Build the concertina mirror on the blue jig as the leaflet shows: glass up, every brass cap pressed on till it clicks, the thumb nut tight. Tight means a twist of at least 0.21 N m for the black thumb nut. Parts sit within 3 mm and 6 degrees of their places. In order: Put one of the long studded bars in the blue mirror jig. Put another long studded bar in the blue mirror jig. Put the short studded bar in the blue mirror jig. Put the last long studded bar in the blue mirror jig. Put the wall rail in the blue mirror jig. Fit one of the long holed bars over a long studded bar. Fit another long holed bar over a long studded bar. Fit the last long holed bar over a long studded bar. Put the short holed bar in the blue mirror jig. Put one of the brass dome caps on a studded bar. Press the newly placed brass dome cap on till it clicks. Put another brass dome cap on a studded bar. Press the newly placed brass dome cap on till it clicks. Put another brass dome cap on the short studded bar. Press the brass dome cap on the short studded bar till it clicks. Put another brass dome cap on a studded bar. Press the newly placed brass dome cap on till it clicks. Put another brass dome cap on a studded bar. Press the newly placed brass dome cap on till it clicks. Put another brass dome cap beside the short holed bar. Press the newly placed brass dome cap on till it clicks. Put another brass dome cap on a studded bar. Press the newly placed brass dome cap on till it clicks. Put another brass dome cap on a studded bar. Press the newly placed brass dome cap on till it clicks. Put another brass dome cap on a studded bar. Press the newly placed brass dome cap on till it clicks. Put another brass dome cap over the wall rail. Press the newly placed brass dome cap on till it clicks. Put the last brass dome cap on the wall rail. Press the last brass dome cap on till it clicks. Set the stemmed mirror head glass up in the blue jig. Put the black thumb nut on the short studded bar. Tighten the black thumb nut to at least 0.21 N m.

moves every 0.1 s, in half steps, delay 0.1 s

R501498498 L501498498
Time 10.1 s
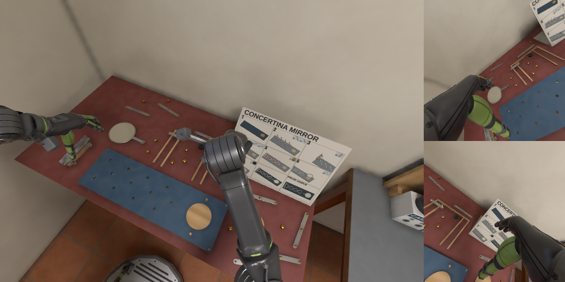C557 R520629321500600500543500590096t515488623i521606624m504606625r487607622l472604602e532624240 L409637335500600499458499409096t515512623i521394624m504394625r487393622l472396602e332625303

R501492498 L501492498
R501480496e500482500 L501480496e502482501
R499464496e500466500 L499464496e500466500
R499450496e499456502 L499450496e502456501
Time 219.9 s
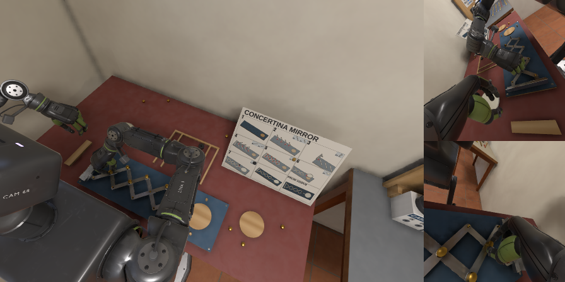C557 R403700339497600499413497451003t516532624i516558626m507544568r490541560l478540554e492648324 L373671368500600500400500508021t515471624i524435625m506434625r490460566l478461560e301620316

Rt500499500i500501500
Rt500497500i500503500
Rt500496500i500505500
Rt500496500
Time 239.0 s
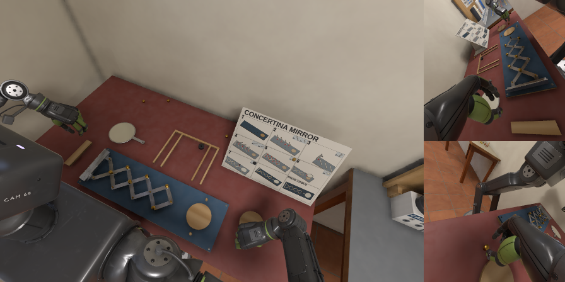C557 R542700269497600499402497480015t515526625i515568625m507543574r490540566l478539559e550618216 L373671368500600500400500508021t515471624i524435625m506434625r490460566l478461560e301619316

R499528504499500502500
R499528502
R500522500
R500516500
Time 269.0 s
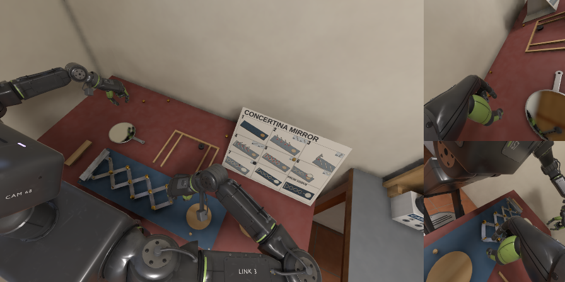C557 R485679304498600501401498516010t515529625i515564625m507543574r490540566l479539559e556633244 L402683424502600500412502453014t516474624i516433625m506457574r490460566l478461559e330624359

R601482476498536499500 L545520585502472501500e583506547
R601482476499536497500 L544528583502474501500e588510541
R603480476499536497500 L537538570503476499500t500501500e580520532
R601480476499536497500 L526550549503478499500e563524519
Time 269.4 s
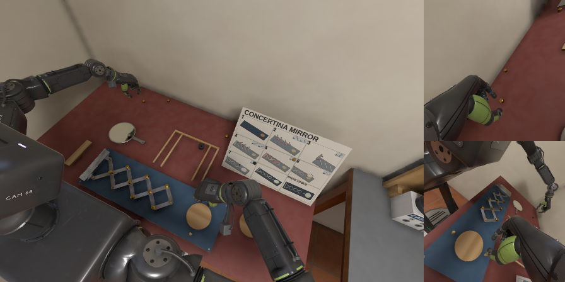C557 R508675299499600500409499542010t515529625i515564625m507543574r490540566l479539559e551619220 L412688442502600501422502437014t515474624i515432625m506457574r490460567l479461560e347626369

R593482477500534500500 L514552528504482501500
R579484480501530498500 L504544512504488501500
R565488484499524497500 L499532504502494501500
R549488487498518499500
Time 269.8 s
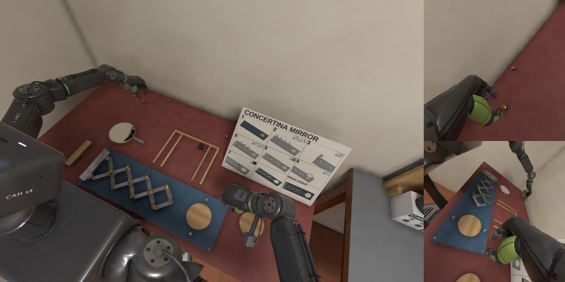C557 R528671294500600501422499563010t515529625i515564625m507543574r490540566l479539559e545610208 L417698449502600502431503428015t515474624i515432625m506457575r490460567l479461560e357631372

R532492492500512500500
R515496494
hold
hold
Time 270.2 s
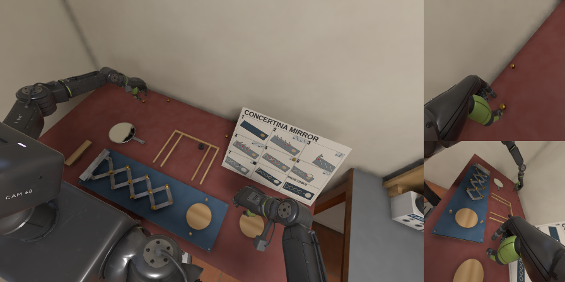C557 R536670293500600500429500570010t515529625i515564625m507543574r490540566l479539559e543609206 L417700450502600502432503427015t515474624i515432625m506457575r490460567l479461560e358632372

hold
hold
L497498497
R496500501 L495496496
R494500500 L495496496
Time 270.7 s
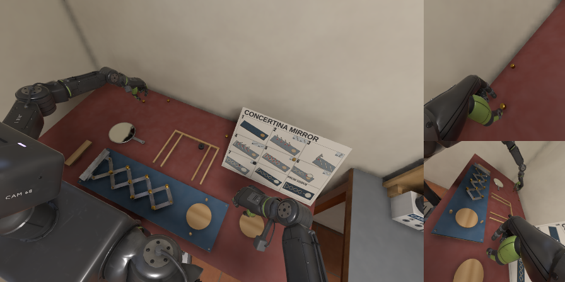C557 R536670293500600500429500570010t515529625i515564625m507543574r490540566l479539559e543609206 L416700450502600502432503427015t515474624i515432625m506457575r490460567l479461560e357632371

hold
hold
hold
L499510497501498498500
L501524498
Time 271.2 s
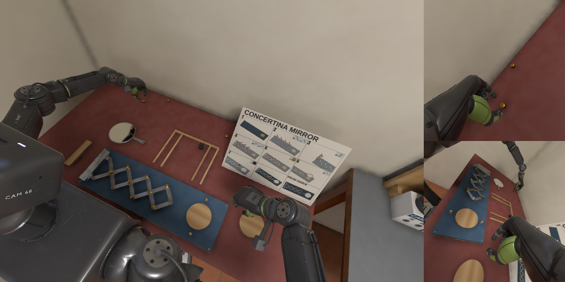C557 R535670293500600500429500570010t515529625i515564625m507543574r490540566l479539559e543609206 L416700449502600502432503427015t515474624i515432625m506457575r490460567l479461560e357632371

L498532499
L498528499
L498520499
L499516497
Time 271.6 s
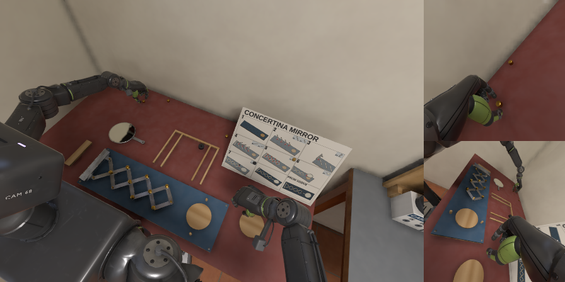C557 R535670293500600500429500570010t515529625i515564625m507543574r490540566l479539559e543609206 L416706449502600502432503426015t515474624i515432625m506457575r490460567l479461560e358636371

L499510497
hold
L499506497
Lt500499500i500501500
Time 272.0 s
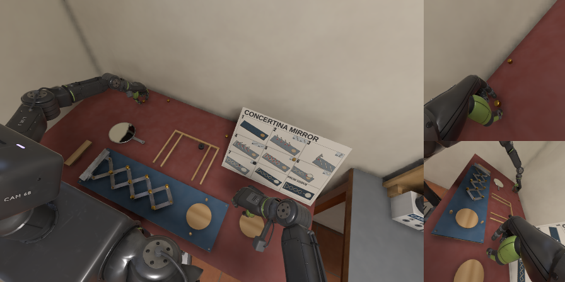C557 R535670293500600500429500570010t515529625i515564625m507543574r490540566l479539559e543609206 L416707449503600503433504426015t515474624i515432625m506457575r490460567l479461560e359637371

L498504499t500496500i500504500
hold
L499502497i500504500
Lt500495500i500504500
